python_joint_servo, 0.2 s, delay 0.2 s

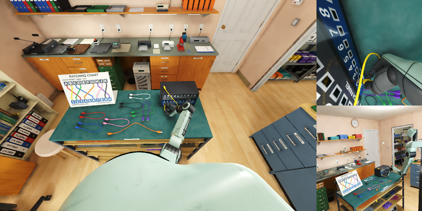R joints 58 23 75 45 -88 113, 573 -402 915, 96 26 -13, -15 9 -98, 0, tips 19 47 148, 22 71 150, 8 52 86, -13 49 76. Torso joints 703. Base. Head -31 52. Camera 95 -39 1676, 53 -32 -79, -51 -86 0
arm.servo_j([1.007, 0.405, 1.302, 0.786, -1.529, 1.973])
arm.gripper.move(0.000)
arm.move_thumb(0.019, 0.047, 0.148)
arm.move_index(0.022, 0.071, 0.150)
arm.move_middle(0.008, 0.052, 0.086)
arm.move_ring(-0.013, 0.049, 0.076)
torso.move(0.703)
base.move(0.000, 0.000, 0.000)
head.move(-0.539, 0.907)

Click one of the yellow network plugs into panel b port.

arm.move_thumb(0.023, 0.079, 0.134)
arm.move_index(0.027, 0.038, 0.135)
arm.move_middle(0.008, 0.052, 0.079)
arm.move_ring(-0.013, 0.050, 0.071)
